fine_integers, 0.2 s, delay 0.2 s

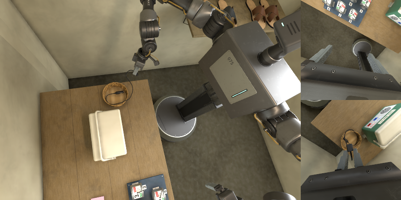R 448 -302 313, 34 16 -93, 58 74 35, 17. L 436 411 513, 0 0 -100, 0 -100 0, 110. Base. Camera 699 75 1190, -28 -19 -94, -89 43 17
44798,-30151,31350,9653,26733,4003,1679,43577,41130,51280,31407,-1,-13,11000,0,0,0

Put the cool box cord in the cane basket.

50781,-40627,25845,5238,27955,2519,0,43583,41148,51277,31415,-1,-3,11000,-3,-1,1
